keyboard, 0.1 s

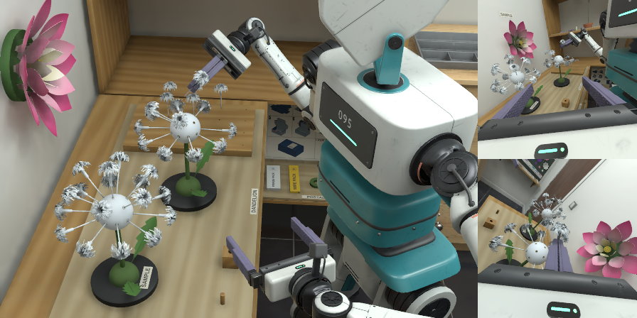R -107 826 1415, -58 23 -78, -71 -62 34, 1. L 57 860 903, -39 17 90, 92 0 40, 128. Base. Camera 1924, 1 60 80, 100 -1 0

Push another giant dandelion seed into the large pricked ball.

R> d17 f3 s19 i3 q4 j1 x1
